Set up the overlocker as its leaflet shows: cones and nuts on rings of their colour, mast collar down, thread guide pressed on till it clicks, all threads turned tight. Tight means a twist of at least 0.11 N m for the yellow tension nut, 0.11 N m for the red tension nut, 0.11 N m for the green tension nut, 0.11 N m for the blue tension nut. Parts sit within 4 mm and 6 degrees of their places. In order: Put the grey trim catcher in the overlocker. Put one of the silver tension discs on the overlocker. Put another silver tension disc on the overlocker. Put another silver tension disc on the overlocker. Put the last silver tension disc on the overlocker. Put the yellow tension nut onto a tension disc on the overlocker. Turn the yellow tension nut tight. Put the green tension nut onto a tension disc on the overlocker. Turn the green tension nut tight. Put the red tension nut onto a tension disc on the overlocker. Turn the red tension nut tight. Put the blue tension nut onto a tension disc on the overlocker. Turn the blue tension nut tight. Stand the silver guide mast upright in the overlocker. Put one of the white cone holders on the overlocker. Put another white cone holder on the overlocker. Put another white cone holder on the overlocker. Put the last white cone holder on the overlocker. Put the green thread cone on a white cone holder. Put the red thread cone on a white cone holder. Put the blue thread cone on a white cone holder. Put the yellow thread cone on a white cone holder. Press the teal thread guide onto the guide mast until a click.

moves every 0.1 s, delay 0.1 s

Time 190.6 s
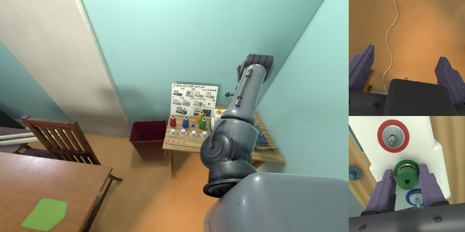C544 R616652418500600500527500596036e576542358 L426700238500600500507500600094e500651186 E414544

hold
hold
hold
hold
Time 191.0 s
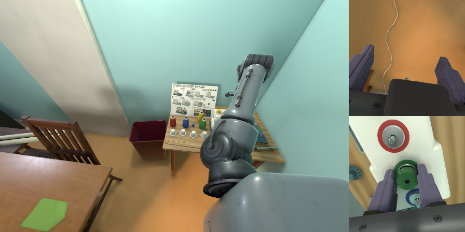C544 R616652419500600500527500596026e576542358 L426700238500600500507500600094e500651186 E414544

hold
R500500500500504500500
R500500500500522500500
R500500500500542500500
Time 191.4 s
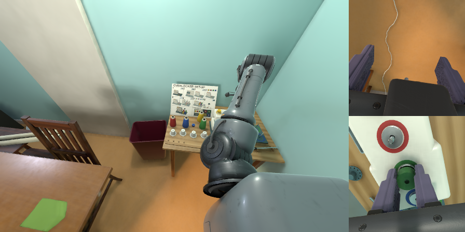C544 R616652419500600500534500594025e577542357 L426700238500600500507500600094e500651186 E414544

R500500500500551500500
R500500499500553500500
R500500499500553501500
R500500499500552501500
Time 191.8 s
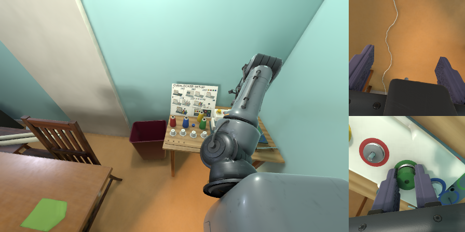C544 R616652419500600501590499544025e582543355 L426700238500600500507500600094e500651186 E414544

R500500499500552501500e515509493
R500500499500553501500
R499499499500553501500
R499499499500553501500
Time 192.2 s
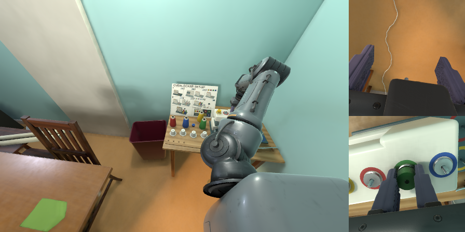C544 R616652419501600500594500465025e587547352 L426699238500600500507500600094e500651186 E414544

R499499499500552501500
R499499500500552501500
R499499500500553501500
R499499500501553501500
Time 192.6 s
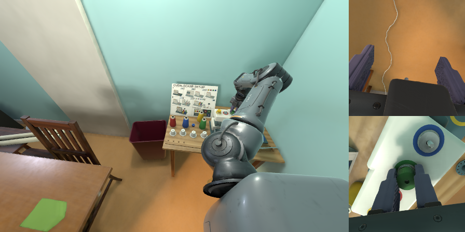C544 R616652418501600500539499408025e591552351 L426699237500600500507500600094e500651186 E414544

R499499500501553501500
R499499500501552501500
R499499500501552501500
R499499500501553501500
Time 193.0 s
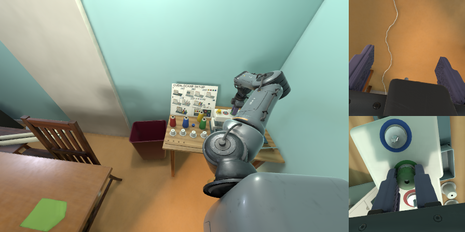C544 R616652418501600500461500408025e594558350 L426699238500600500507500600094e500651186 E414544

R499499500501553501500
R499499500501552500500e504505497
R499499500501553500500e502500498
R499499500501549500500e501499499
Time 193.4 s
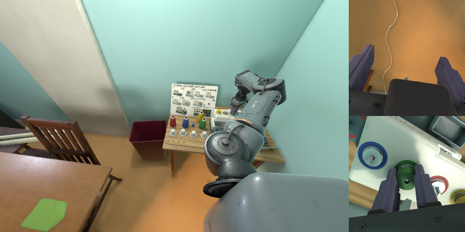C544 R616652418500600500406500465025e595562350 L426699238500600500507500600094e500651186 E414544

R499499500500531500500
hold
hold
hold
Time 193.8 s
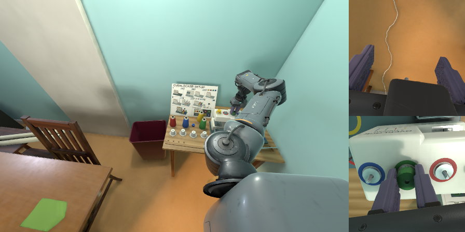C544 R616652418500600500400500501025e595562350 L426700238500600500507500600094e500651186 E414544

R500499500500501500511
hold
hold
hold
hold
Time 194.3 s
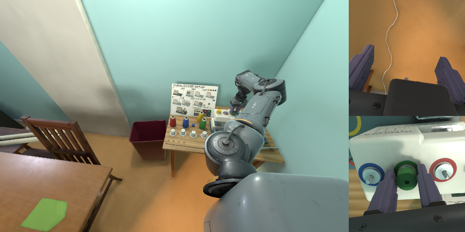C544 R616652418500600500400500502036e595562350 L426700237500600500507500600094e500651186 E414544

hold
R500493501501500500503
R499482501e499484498
R493478492500500500500e505475489
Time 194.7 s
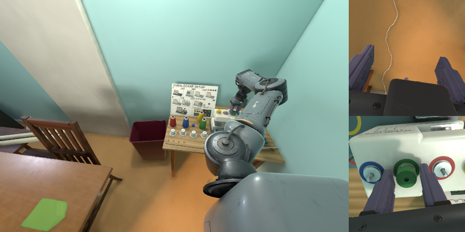C544 R616648418500600500400500502039e595559349 L426700237500600500507500600094e500651186 E414544

R480482478e517473473
R476489473e518476470
R481497480e505474481
R485502487500500500500e486458494
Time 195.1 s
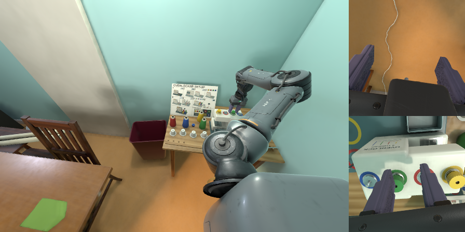C544 R608643409500600500400500502039e600547339 L426700237500600500507500600094e500652186 E414544

R486504486e478455499
R487504484e480465499
R486506482e483474499
R479513475500500501500e482476499
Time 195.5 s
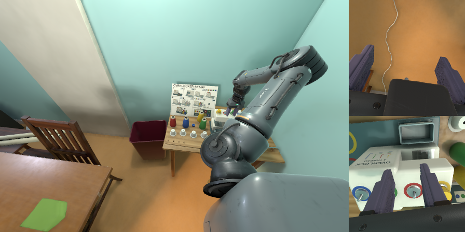C544 R601645402501600500400501502039e591531339 L426700237500600500507500600094e500651186 E414544

R472520469e484481500
R470525467e487488503
R471528468e484492509
R472529469500501500500e481497515
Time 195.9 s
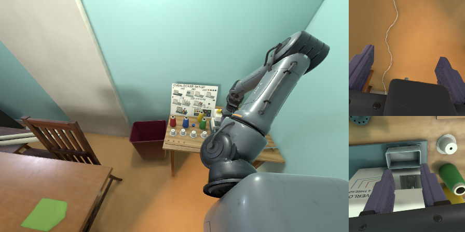C544 R589656388500600500400500502039e584525341 L426700237500600500507500600094e500651186 E414544

R472530469e489504514
R472531469e498511511
R473531469
R473531470
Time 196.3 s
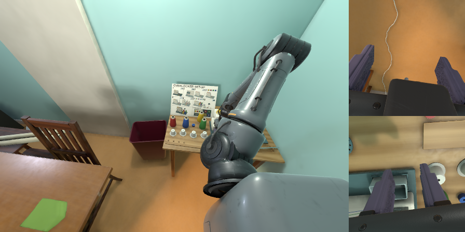C544 R577669375500600500400500503039e582529346 L426700237500600500507500600094e500652186 E414544

R473531471
R474531472
R478530476500501500500
R486525485
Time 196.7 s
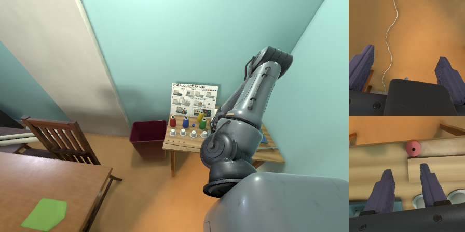C544 R565683363500600500400500504039e581540354 L426699237500600500507500600094e500651186 E414544

R494519493
R498510498
hold
hold
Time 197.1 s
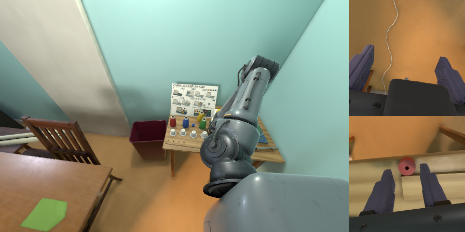C544 R563688361500600500400500504039e579545357 L426699238500600500507500600094e500651186 E414544

R500507500
R500514500
R500518500
R501517500
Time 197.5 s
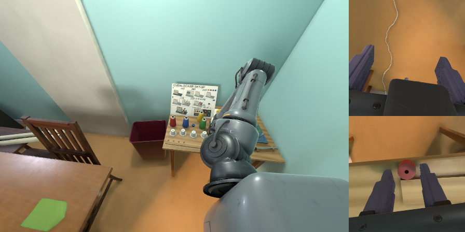C544 R564693361500600500400500504039e578549360 L426699237500600500507500600094e500651186 E414544

R500514500
R500510500
hold
R500501500
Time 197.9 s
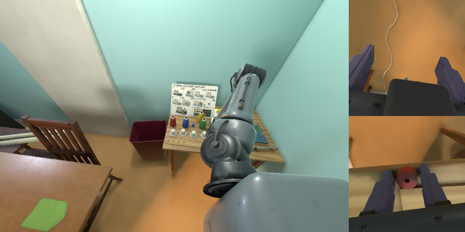C544 R564698361500600500400500504039e576553362 L426699237500600500507500600094e500651186 E414544

R500500500500500500461
hold
hold
hold
hold
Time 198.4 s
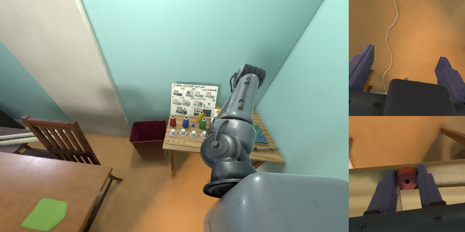C544 R564698361500600500400500504027e576553362 L426699238500600500507500600094e500651186 E414544

hold
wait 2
R500487501500499500500
R502473503500497500500
R509465512500492500500
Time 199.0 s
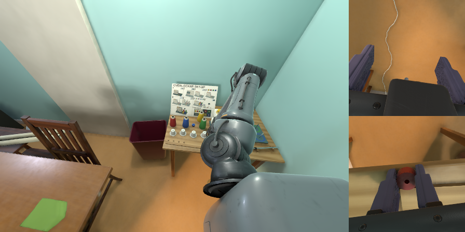C544 R564694361500600500400500503027e578548359 L426699237500600500507500600094e500651186 E414544

R515462523500487500500
R519461529499484500500
R520463531499482500500
R520465530500482500500
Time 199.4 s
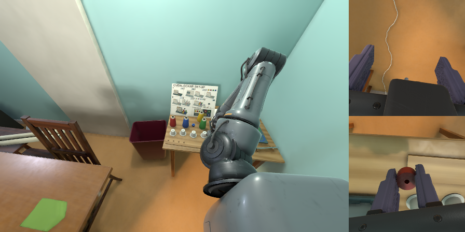C544 R570677371500600500402500482027e578533352 L426700238500600500507500600094e500651186 E414544

R520466530500482500500
R519467529500481500500
R518468529500481501500
R519469529500482501500
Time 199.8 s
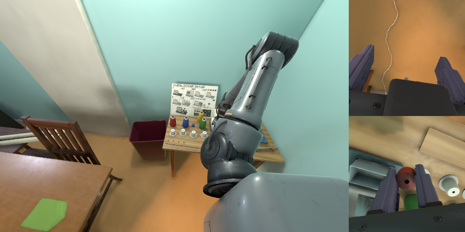C544 R579662384500600500411500455027e574524347 L426699238500600500507500600094e500651186 E414544

R520470530501482500500
R520471531501482500500
R522473533500482500500
R524476536500482500500
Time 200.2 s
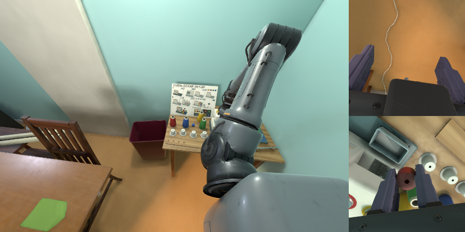C544 R588649398499600500427500432027e571521347 L426699237500600500507500600094e500651186 E414544

R526481538500482499500
R526491540500483499500
R525501538500485500500
R517510526501490500500
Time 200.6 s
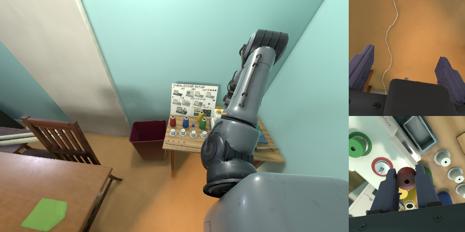C544 R599642415500600499448499415027e570530354 L426699238500600500507500600094e500651186 E414544

R508515513501495500500
R503511504
R501504501
hold
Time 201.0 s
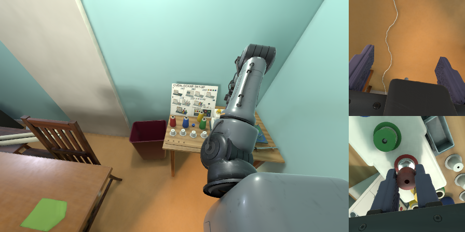C544 R603647420500600500454500411027e572535357 L426699237500600500507500600094e500651186 E414544

hold
R500501500
R500502500
R500504500
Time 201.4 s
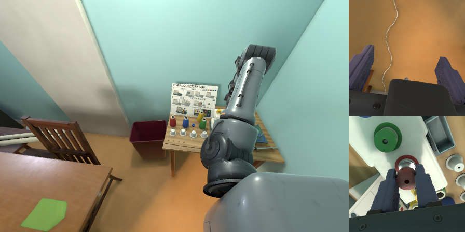C544 R603647420500600500454500411027e572535357 L426700237500600500507500600094e500651186 E414544

R500505500
hold
R500501500
hold
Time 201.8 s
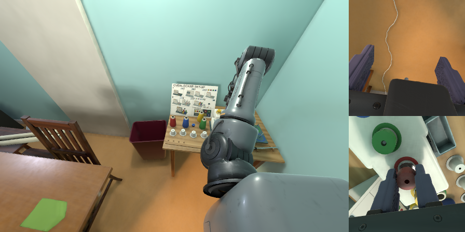C544 R603649420500600500454500411027e572536357 L426699238500600500507500600094e500651186 E414544

hold
R500503500
R500506500
R500506500
R500505500500503500500
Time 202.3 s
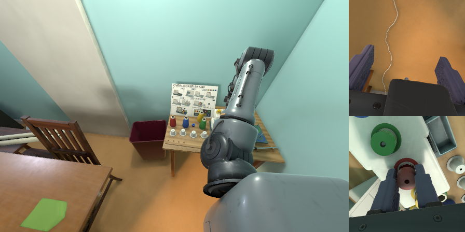C544 R603651420500600500454500411027e572537358 L426699237500600500507500600094e500651186 E414544

R500503500500518500500
R500502500500535500500
R500502500500543500500
R500502500500545500500
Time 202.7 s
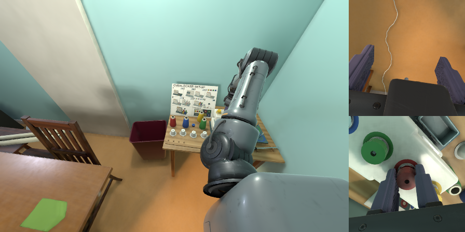C544 R603651420500600500420500439027e576538356 L426700237500600500507500600094e500651186 E414544

R500502500500545500500
R500502500500544500500e509506497
R500501500500544500500
R500501500500542500510
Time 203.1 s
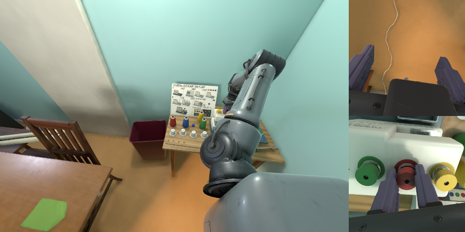C544 R603651420500600500400500502027e581540354 L426699238500600500507500600094e500652186 E414544

R500501500500526500509
R500501500500509500500
hold
hold
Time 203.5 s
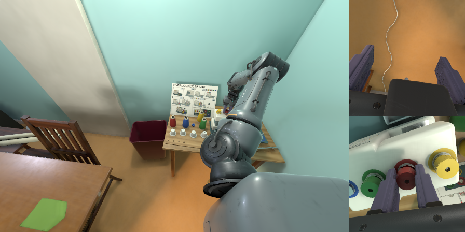C544 R603651420500600500403500525027e583541353 L426699238500600500507500600094e500651186 E414544

hold
R500501500
hold
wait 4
R500500501500479500500
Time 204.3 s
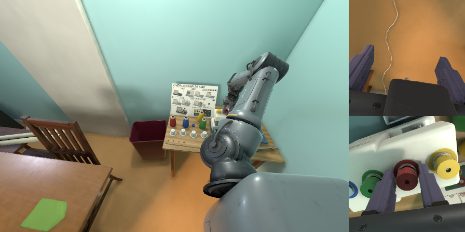C544 R603651420500600500403500525036e583542353 L426699238500600500507500600094e500651186 E414544

R500500501500457500500
R500500500500450500500
R500500499500450500500
R500500500500450500500e484493507
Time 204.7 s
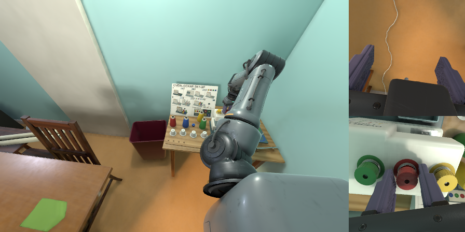C544 R603651420500600500406500465036e578539356 L426699238500600500507500600094e500651186 E414544

R500500500500449500500
R500500500500449500500
R500500500500450500500
R500500500500450500500
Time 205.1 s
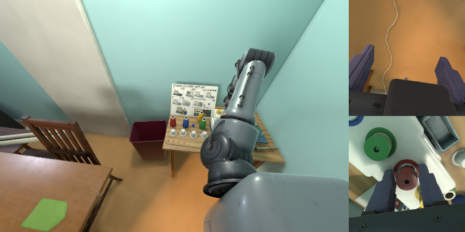C544 R603652420500600500458500409036e571538359 L426700237500600500507500600094e500651186 E414544

R500500500500450500500
R500500500500450500500
R500500500500450501500e485505508
R500500500500450501500
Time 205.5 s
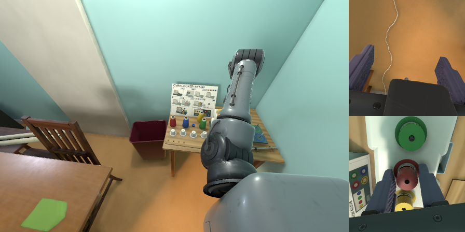C544 R603652420500600500534500406036e565540362 L426700237500600500507500600094e500651186 E414544

R500500500501450500500
R500500500501450500500
R500500500500450500500
R500500501500450500500
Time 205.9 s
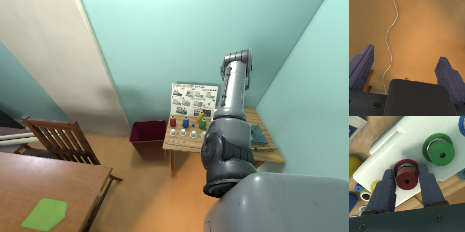C544 R603652420500600500590500456036e559543366 L426700237500600500507500600094e500651186 E414544

R500500500500450500500e496505503
R500500500500449500500e501500500
R500500500500449500500e501500500
R500500500500450500500e500501501
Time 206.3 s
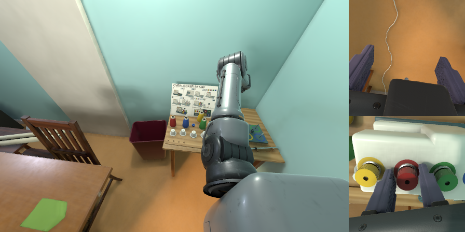C544 R603651420500600500595500532036e558544366 L426699237500600500507500600094e500651186 E414544

R500500500500450500500e500501500
R500500500500449500500e501500500
R500500500500449500500e500500500
R500499500500450500500e499501501
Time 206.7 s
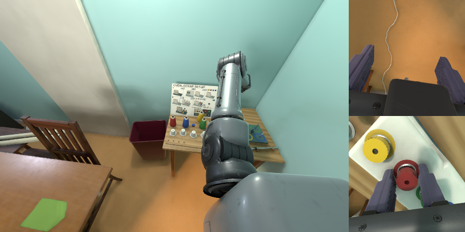C544 R603651420500600500545500589036e558544367 L426699237500600500507500600094e500651186 E414544

R500500500500450500500e500502501
R500500500500449500500e501500500
R500501500500453500500e502499499
R500500500500471500500
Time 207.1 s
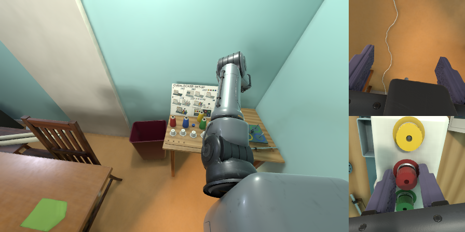C544 R603651420500600500471500596036e558544367 L426700238500600500507500600094e500651186 E414544

R500500500500490500500
hold
R500500500500500500464
hold
hold
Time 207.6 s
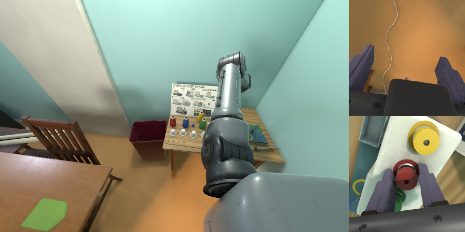C544 R603651420500600500454500589036e558544367 L426700237500600500507500600094e500651186 E414544

hold
hold
hold
R500500500500504500500
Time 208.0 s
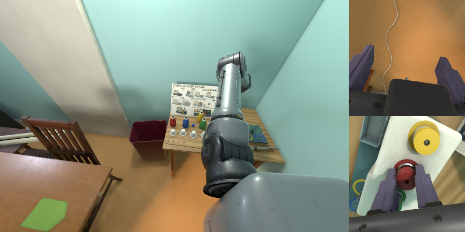C544 R603652420500600500455500589026e558544367 L426700237500600500507500600094e500651186 E414544

R500500500500523500500
R500500500500543500500
R500500500500552500500
R499500500500554500500
